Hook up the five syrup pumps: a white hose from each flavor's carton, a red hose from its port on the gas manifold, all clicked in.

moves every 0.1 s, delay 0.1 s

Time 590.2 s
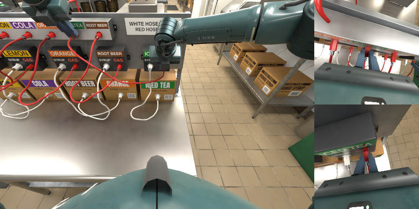C546 R508574381499582558600501500013e570514310 L423542381502585553600498500012e391509286 E500546

L501500500
L501500498
L501500498501501500500
hold
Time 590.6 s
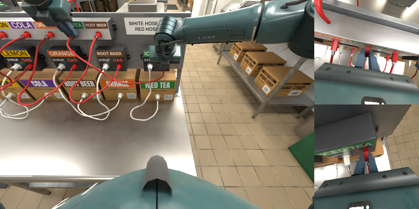C546 R508574380499582557600501500013e570514309 L423542380500584555600500500012e390508283 E500546

hold
R501501498499500500518 L501500498500500500518
hold
hold
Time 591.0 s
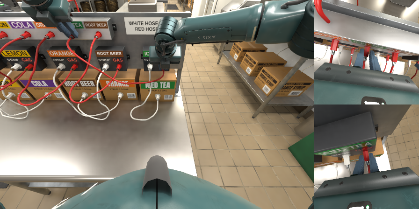C546 R508574380499582557600501500025e570514309 L423542380500584555600500500026e390508283 E500546

hold
hold
hold
L500499499
R499495497 L500495496
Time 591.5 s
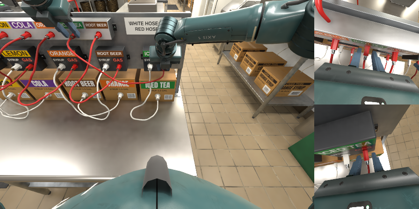C546 R508574380499582557600501500031e570514309 L423542380500584555600500500030e390508283 E500546

R500489492 L500490492
R504480485500501500500e508483492 L499482484499499500500
R510474479498502500500 L498477475498498500500
R523476475495506500500 L496484464495494500500
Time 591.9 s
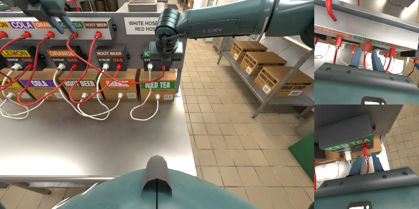C546 R509568375500583556600501499031e572510307 L423536375500584554600500501030e389507281 E500546

R535482474492510500500 L495496456492490499500
R545487474490512501500 L493505453490487499500e488497480
R550490474490513501500 L492509453489486499500e489498481
R544492477491512501500 L495509462491487498500
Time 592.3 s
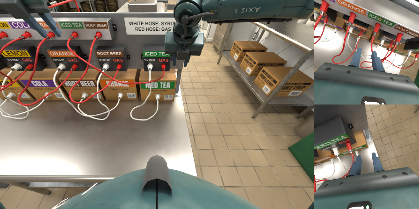C546 R527560363507589544598501482031e587504299 L420535354492591542598500519030e383505271 E500546

R535493481492510501500 L496508473492490498500
R523496488494507501500 L497506483494493499500
R514497493496505501500 L498504488496495499500
R514497492497504501500 L497505483494492498500
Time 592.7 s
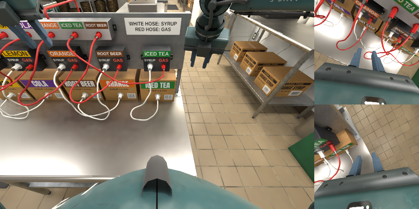C546 R539558357510593535596501471031e595503295 L419538344490594533595500530030e381506268 E500546

R519496489496505501500 L497507477492489497500
R528494485494508502500 L498507478492489497500
R534491481492511502500 L498506483493490497500
R532492482493510502500e519499482 L499505488494491497500
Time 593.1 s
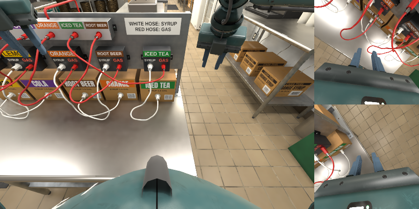C546 R550555350511596526592501460031e603504289 L417540336490597521589500545030e379507266 E500546

R526494485494508502500 L499505490494491497500e500498498
R517495490496505502500 L500507489492487495500
R512496493497504501500 L501508488489482492500
R515496491497505501500 L500508492490483492500
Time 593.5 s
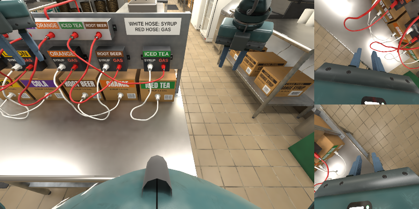C546 R558553346510598520588501453031e608504285 L418543331494599509581500559030e379507266 E500546

R523494486495507503500 L501506496493488494500
R534490480493510505500 L501503498497494497500
R541487475492513506500
R539487475492513506500
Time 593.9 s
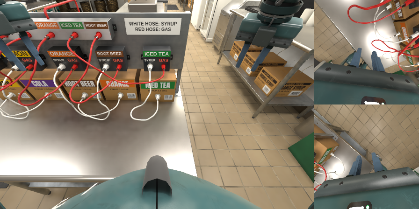C546 R572549337505600509580501440031e617507276 L418545329500600500571500571030e379508267 E500546

R534489478493512505500
R524493485495508503500 L500500500
R514495491497505502500
R506497497498502501500
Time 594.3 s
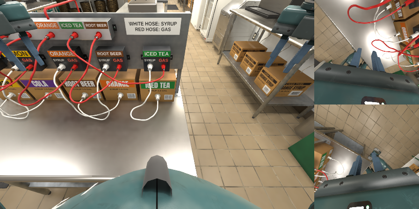C546 R583545330500600501571501430031e623511269 L418545329500600500571500571030e379508267 E500546

R502499499
R500501500
hold
hold
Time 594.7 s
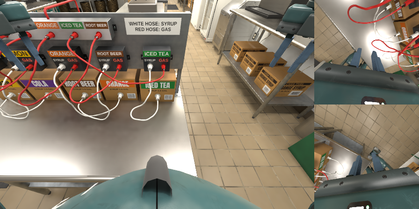C546 R584545330499600500571500430031e623511269 L418545329500600500571500571030e379508267 E500546

hold
hold
hold
hold
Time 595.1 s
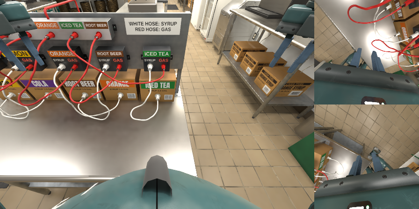C546 R584545330499600500571500430031e623511269 L418545329500600500571500571030e379508267 E500546

hold
hold
hold
hold
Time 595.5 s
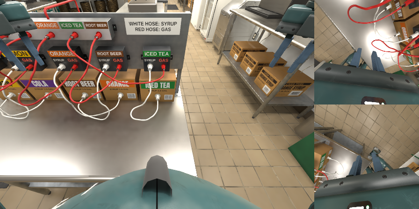C546 R584545330499600500571500430031e623511269 L418545329500600500571500571030e379508267 E500546

done
